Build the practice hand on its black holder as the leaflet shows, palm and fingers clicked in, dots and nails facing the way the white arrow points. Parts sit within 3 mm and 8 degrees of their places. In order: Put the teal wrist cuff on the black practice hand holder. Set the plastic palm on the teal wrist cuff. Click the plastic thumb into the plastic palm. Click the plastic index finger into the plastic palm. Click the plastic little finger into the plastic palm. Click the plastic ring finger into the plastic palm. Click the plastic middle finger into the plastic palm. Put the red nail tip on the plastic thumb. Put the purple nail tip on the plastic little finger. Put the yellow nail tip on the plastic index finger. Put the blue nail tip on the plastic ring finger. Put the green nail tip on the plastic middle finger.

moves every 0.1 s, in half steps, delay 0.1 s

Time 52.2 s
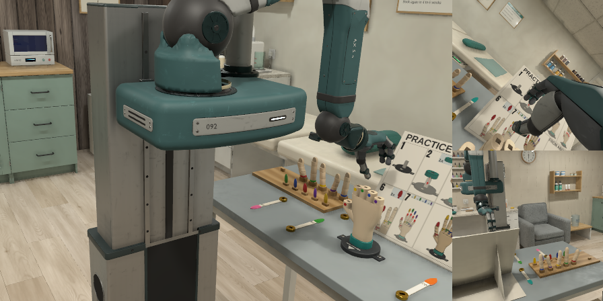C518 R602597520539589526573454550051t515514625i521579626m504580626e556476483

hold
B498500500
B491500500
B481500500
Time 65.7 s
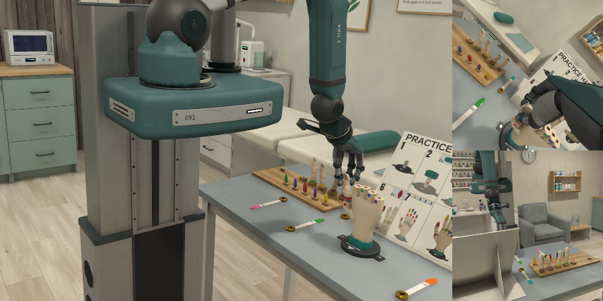C518 R585609525500600499582500557016t515532625i522562625m504563626e545471494

Rt502524491i499484494m500491496
hold
hold
R500504498
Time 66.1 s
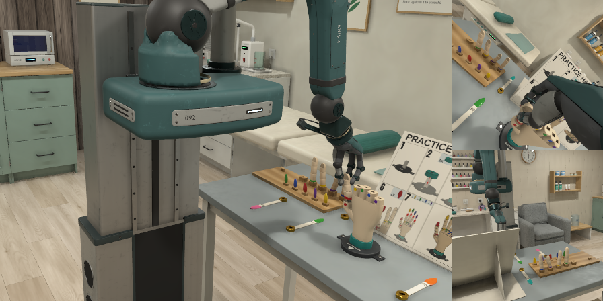C518 R585609525500600499582500557013t515534624i522561625m504562625e545471494

R502510496500502500500
R502514496
R502516496
R500518496
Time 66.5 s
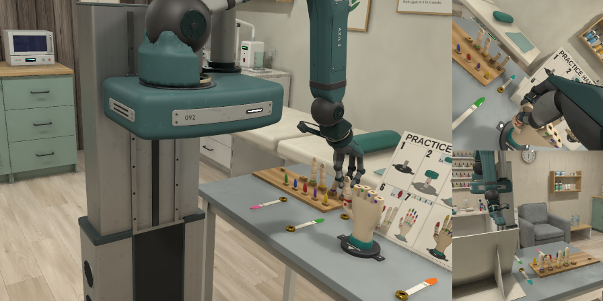C518 R586611525500600499583500556013t515534624i522561625m504562625e546472494

R501520494
R501518494
hold
hold
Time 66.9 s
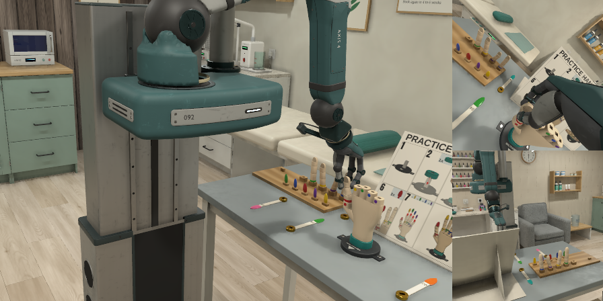C518 R586611525501600499583500556013t516533624i522561625m504561624e546473494

R500508496
R498500498
R498494500
R498490500500500500500
R498490500
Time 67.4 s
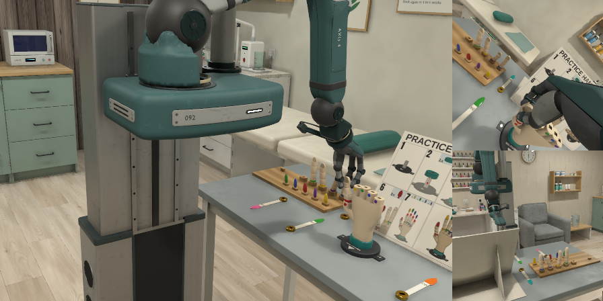C518 R586611524500600499583500556013t516534624i522561625m504561625e546472494

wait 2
Rt501511496i499492497m501496498
Rt500499500i500499500m500499500
Rt500498500i500502500m500502500
Rt500497500i500504500m500504500
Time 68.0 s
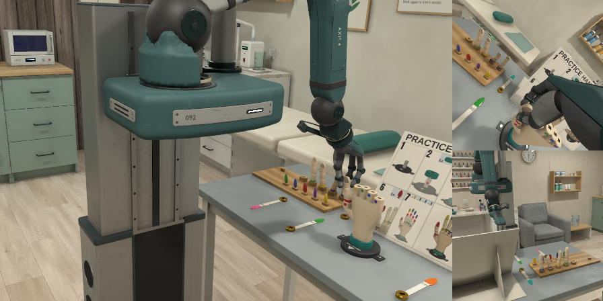C518 R586610525501600499583500556016t516532624i522562625m504562626e546472494

Rt500490500i500510500m500510500
Rt500490500i499509500m500509500
Rt500493500i499505500m500505500
hold
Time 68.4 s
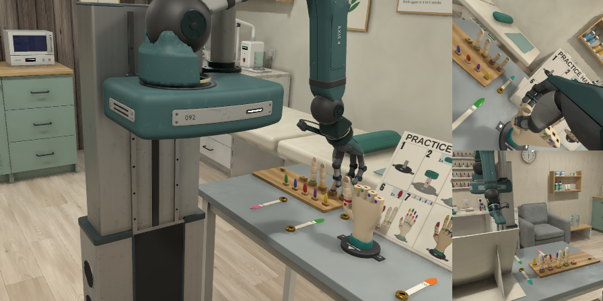C518 R585609525501600499583500556034t515523624i522572625m504572626e545471494

hold
hold
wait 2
R500486500
R500462500
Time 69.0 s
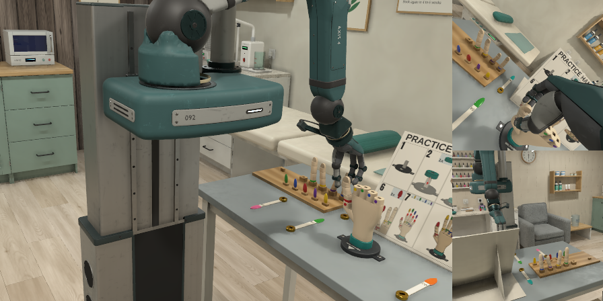C518 R585609524500600499583500556036t515521624i521572625m504572626e545471494

R502450502502500496500
R506450505507500489500
R513462507512500483500
R517480510516502479500
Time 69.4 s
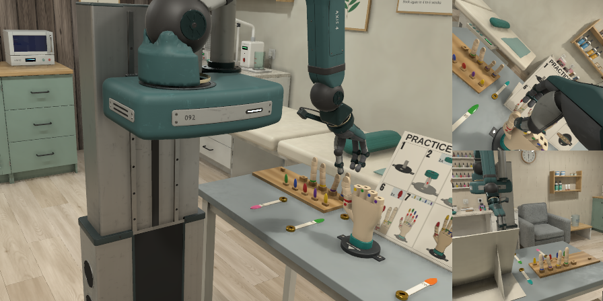C518 R587599525506600503583493556036t515521624i521572625m504572626e542464492

R519492512518502476500
R519494512519500474500
R519494512519500474500
R519494512518500476500
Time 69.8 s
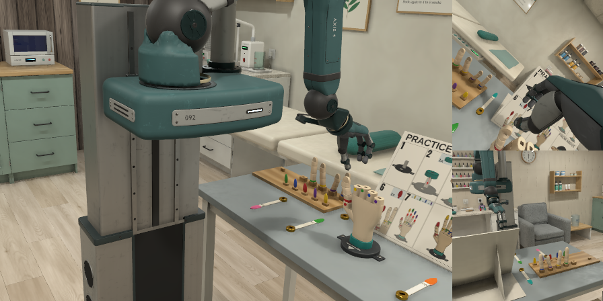C518 R592597528524596515580471553036t515521624i521572625m504572626e543467492

R517494512516500477500
R513496509514500481500
R508498505509500489500
hold
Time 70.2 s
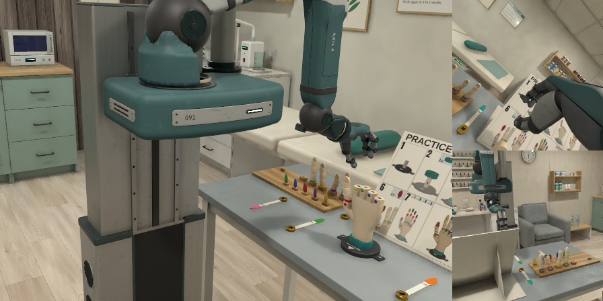C518 R596595531538589525574454549036t515521624i521572625m504572626e546473494

hold
hold
B497500500
B488500500
B475500500
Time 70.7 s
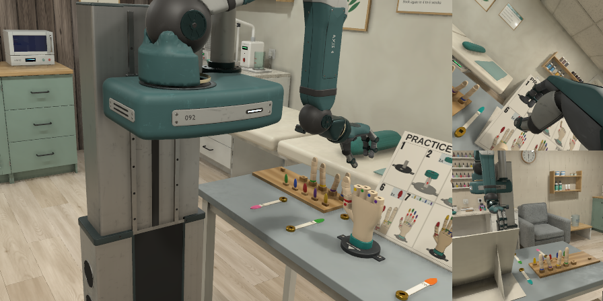C518 R596595531539588526574453548036t515521624i521572625m504572626e547474495

B462500500
B452500500
B444500501
B439500501
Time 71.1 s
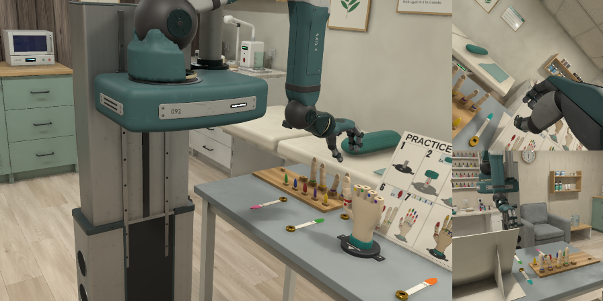C518 R587595544539588526574453548036t515521624i521572625m504572626e538474507

B438500500
B438500500
B442500501
B448500501
